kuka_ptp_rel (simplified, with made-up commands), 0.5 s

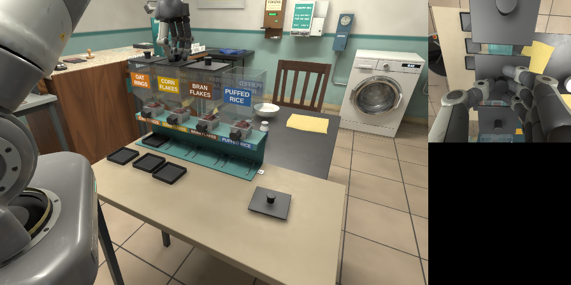R joints -40 42 30 56 -52 103 -5, 453 550 380, 1 1 -100, 80 60 2, 19, tips 0 -20 176, 30 14 176, 0 22 179, -30 14 177. Torso joints 757. Base. Camera 224 -300 512, 35 80 -48, 91 -40 0

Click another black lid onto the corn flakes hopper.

PTP_REL {A1 0.22, A2 0.36, A3 0.09, A4 1.07, A5 0.67, A6 -1.90, A7 1.11}
GRIP(3.9)
SET_thumb({thumb_x 0.0, thumb_y 5.9, thumb_z -2.6})
SET_index({index_x 0.0, index_y -1.6, index_z 0.1})
SET_ring({ring_x 0.0, ring_y -2.5, ring_z -1.1})
